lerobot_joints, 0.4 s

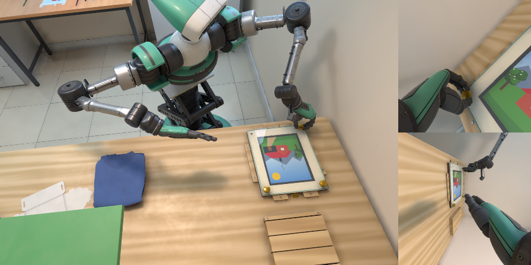R joints 109 103 -79 133 -75 41 110, 497 -293 190, 76 -12 -64, 17 99 1, 30, tips 55 104 74, 27 144 97, 5 153 102, -18 145 97, -40 123 85. L joints 131 39 -125 104 69 -82 114, 592 215 37, 0 1 -100, -67 -74 -1, 15, tips 18 -31 124, 24 -62 125, 5 -62 126, -10 -41 58, -21 -41 52. Torso joints 134. Base. Camera 877 -461 922, -49 28 -82, 58 82 -6
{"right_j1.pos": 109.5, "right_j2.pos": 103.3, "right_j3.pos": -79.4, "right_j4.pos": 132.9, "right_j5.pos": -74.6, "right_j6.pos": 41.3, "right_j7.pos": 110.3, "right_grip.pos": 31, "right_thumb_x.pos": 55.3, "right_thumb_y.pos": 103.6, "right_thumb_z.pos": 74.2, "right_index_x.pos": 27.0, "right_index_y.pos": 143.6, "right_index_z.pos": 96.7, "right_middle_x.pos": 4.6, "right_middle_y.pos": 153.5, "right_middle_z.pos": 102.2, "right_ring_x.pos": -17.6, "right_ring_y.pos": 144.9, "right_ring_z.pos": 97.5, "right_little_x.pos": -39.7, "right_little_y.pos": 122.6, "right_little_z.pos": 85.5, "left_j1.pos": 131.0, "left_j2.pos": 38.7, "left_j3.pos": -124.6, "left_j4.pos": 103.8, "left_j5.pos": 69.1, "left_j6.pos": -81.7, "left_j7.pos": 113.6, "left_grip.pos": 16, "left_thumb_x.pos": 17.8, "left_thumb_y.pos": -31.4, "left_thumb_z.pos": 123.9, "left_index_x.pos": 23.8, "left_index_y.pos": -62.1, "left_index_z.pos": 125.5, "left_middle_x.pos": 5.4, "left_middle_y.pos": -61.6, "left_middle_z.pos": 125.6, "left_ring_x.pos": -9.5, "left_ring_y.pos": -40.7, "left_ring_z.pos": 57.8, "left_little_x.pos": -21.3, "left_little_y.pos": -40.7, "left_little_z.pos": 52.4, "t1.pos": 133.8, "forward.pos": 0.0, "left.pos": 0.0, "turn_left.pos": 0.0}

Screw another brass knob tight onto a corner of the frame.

{"right_j1.pos": 109.4, "right_j2.pos": 103.4, "right_j3.pos": -79.6, "right_j4.pos": 132.8, "right_j5.pos": -74.4, "right_j6.pos": 41.2, "right_j7.pos": 109.9, "right_grip.pos": 31, "right_thumb_x.pos": 54.9, "right_thumb_y.pos": 103.9, "right_thumb_z.pos": 74.3, "right_index_x.pos": 27.1, "right_index_y.pos": 143.7, "right_index_z.pos": 96.7, "right_middle_x.pos": 4.7, "right_middle_y.pos": 153.5, "right_middle_z.pos": 102.3, "right_ring_x.pos": -17.4, "right_ring_y.pos": 144.4, "right_ring_z.pos": 97.8, "right_little_x.pos": -39.9, "right_little_y.pos": 123.4, "right_little_z.pos": 84.6, "left_j1.pos": 131.0, "left_j2.pos": 48.1, "left_j3.pos": -123.8, "left_j4.pos": 110.1, "left_j5.pos": 61.6, "left_j6.pos": -69.5, "left_j7.pos": 93.1, "left_grip.pos": 1, "left_thumb_x.pos": 15.9, "left_thumb_y.pos": -64.0, "left_thumb_z.pos": 109.0, "left_index_x.pos": 20.4, "left_index_y.pos": -43.9, "left_index_z.pos": 118.6, "left_middle_x.pos": 4.9, "left_middle_y.pos": -43.8, "left_middle_z.pos": 116.6, "left_ring_x.pos": -10.5, "left_ring_y.pos": -41.7, "left_ring_z.pos": 55.8, "left_little_x.pos": -21.3, "left_little_y.pos": -41.7, "left_little_z.pos": 51.4, "t1.pos": 134.1, "forward.pos": 0.0, "left.pos": 0.0, "turn_left.pos": 0.0}
